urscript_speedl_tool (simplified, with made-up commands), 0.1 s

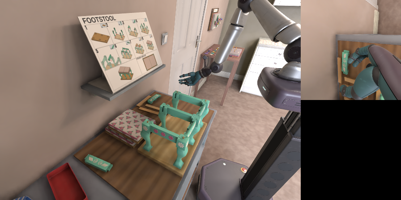R 221 449 954, -98 17 -3, 12 80 59, 53, tips 15 13 124, 24 81 125, 6 81 125, -10 40 66, -21 39 60. Base. Camera 659, 1 55 84, 100 -1 0

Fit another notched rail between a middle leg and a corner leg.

speedl(in_tool([0.010, 0.048, 0.064, -0.01, -0.52, -0.52]), a=5)
rq_move(113)
set_thumb([0.000, 0.000, 0.000])
set_index([0.000, 0.000, 0.000])
set_middle([0.000, 0.000, 0.000])
set_ring([0.000, 0.000, 0.000])
set_little([0.000, 0.000, 0.000])
set_base([0.000, 0.000, 0.00])
